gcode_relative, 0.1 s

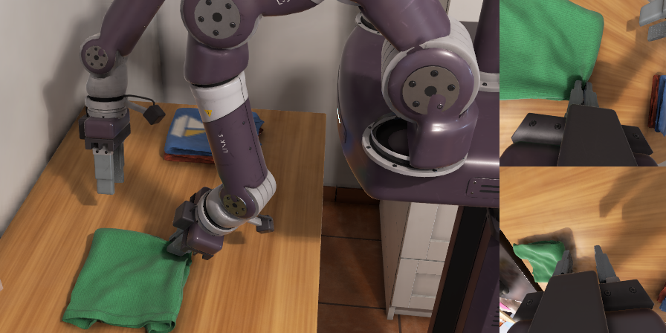R 531 18 871, 0 26 -97, -2 -97 -26, 42. L 395 111 823, 54 -30 -79, -1 -94 34, 7. Base. Camera 196 883 1555, 9 -80 -59, -99 -11 0

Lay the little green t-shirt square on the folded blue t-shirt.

T1 G91 G1 X-0.1 Y8.4 Z-1.7 A-0.5 B0.1 C0.0 S42.4
T2 G91 G1 X0.0 Y0.0 Z0.0 A0.0 B0.0 C0.0 S6.7
